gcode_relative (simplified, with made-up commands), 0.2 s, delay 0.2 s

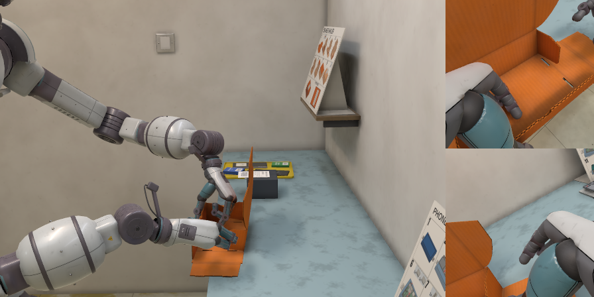R 661 -222 839, 50 69 -52, 81 -59 0, 35, tips 21 19 153, 21 96 154, 9 54 92. L 659 10 790, -46 -17 -87, -79 53 31, 26, tips 21 -24 154, 23 -88 154, 9 -54 92. Base. Camera 504 -1457 1388, 14 96 -24, 99 -15 -3

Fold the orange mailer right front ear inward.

T1 G91 G1 X-39.3 Y18.7 Z3.4 A-0.4 B0.7 C-0.5 S35.3
T2 G91 G1 X0.0 Y0.0 Z0.0 A0.0 B0.0 C0.0 S28.5
